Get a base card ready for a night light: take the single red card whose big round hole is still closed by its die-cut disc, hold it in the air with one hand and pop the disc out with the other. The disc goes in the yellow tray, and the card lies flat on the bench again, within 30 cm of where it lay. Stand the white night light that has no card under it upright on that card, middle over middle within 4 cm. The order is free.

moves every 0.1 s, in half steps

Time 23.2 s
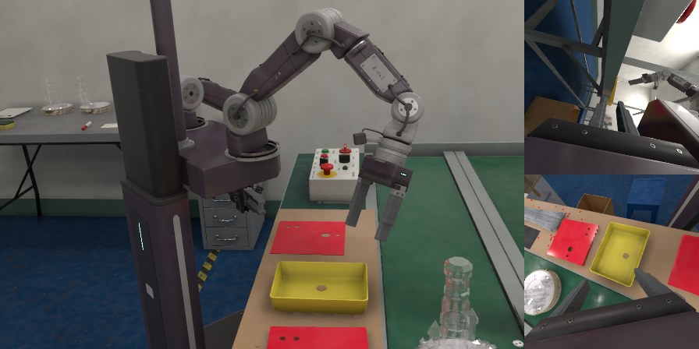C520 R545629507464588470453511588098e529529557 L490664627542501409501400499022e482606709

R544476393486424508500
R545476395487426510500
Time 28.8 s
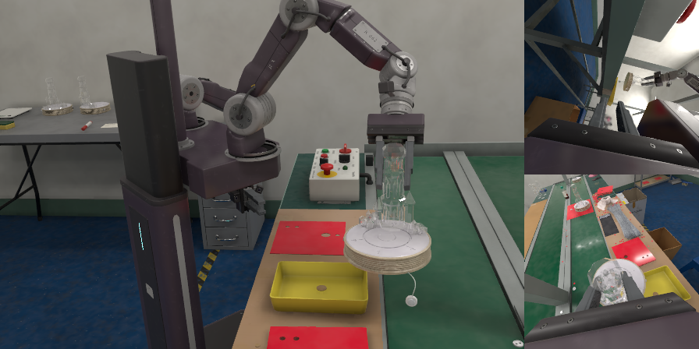C520 R555601502480571432405501530041e521518570 L490664627542501409501400499022e482606709

R459492608500522500500
R457496609501520502500
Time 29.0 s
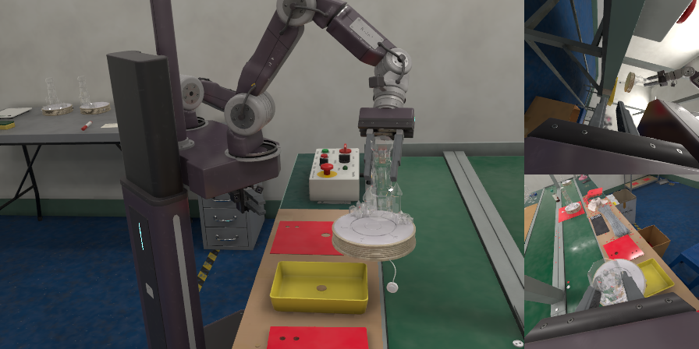C520 R551600513475571434407501537041e519516575 L490664627542501409501400499022e482606709

R454498608501518502500
R456500607500518500500
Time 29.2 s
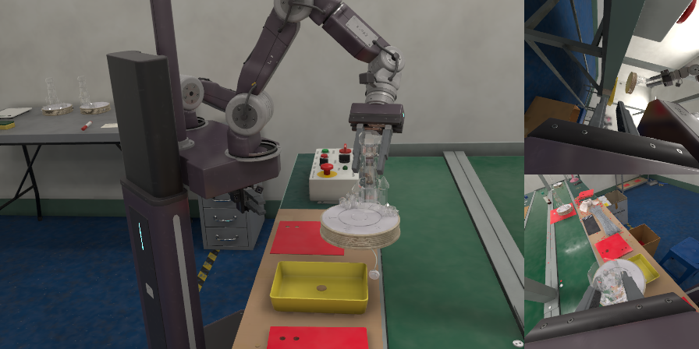C520 R547600525471571436410501543041e518514579 L490664627542501409501400499022e482606709

R456504607500518500500
R454508608501518502500
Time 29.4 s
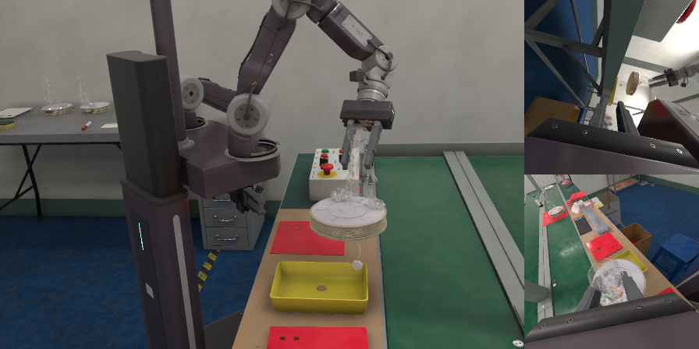C520 R543601536467571437412501548041e516513583 L490664627542501409501400499022e482606709

R453510606501516502500
R452516605500516500500
